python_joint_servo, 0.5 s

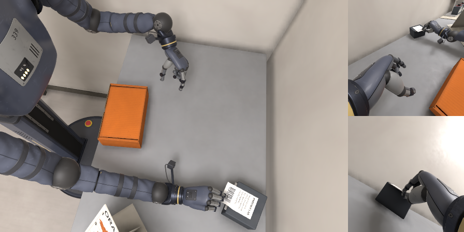R joints 23 1 -4 47 1 30 1, 719 -191 877, 88 5 -47, 47 3 88, 0, tips 15 42 123, 16 54 125, 7 44 67, -10 40 59, -21 40 54. L joints 4 27 -2 108 60 -74 -2, 469 193 929, -15 -45 -88, -93 37 -3, 47, tips 15 -4 124, 15 -89 126, 6 -44 74, -10 -40 66, -22 -39 59. Torso joints 800. Base. Camera 549 -310 1732, -5 41 -91, 98 18 2
right.servo_j([0.398, 0.013, -0.064, 0.814, 0.014, 0.520, 0.023])
right.gripper.move(0.000)
right.move_thumb(0.015, 0.042, 0.123)
right.move_index(0.016, 0.054, 0.125)
right.move_middle(0.007, 0.044, 0.067)
right.move_ring(-0.010, 0.040, 0.059)
right.move_little(-0.021, 0.040, 0.054)
left.servo_j([0.070, 0.463, -0.027, 1.877, 1.042, -1.289, -0.032])
left.gripper.move(0.047)
left.move_thumb(0.015, -0.004, 0.124)
left.move_index(0.015, -0.089, 0.126)
left.move_middle(0.006, -0.044, 0.074)
left.move_ring(-0.010, -0.040, 0.066)
left.move_little(-0.022, -0.039, 0.059)
torso.move(0.800)
base.move(0.000, 0.000, 0.000)

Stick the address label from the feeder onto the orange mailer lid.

right.servo_j([0.244, -0.004, -0.055, 1.136, 0.011, 0.347, -0.002])
right.move_thumb(0.016, 0.048, 0.121)
right.move_index(0.018, 0.045, 0.122)
right.move_middle(0.007, 0.045, 0.063)
right.move_ring(-0.010, 0.042, 0.057)
right.move_little(-0.021, 0.041, 0.051)
left.servo_j([0.075, 0.462, -0.029, 1.871, 1.041, -1.289, -0.033])
left.move_thumb(0.015, -0.005, 0.124)
left.move_index(0.015, -0.089, 0.125)
left.move_ring(-0.010, -0.040, 0.065)
left.move_little(-0.021, -0.039, 0.059)
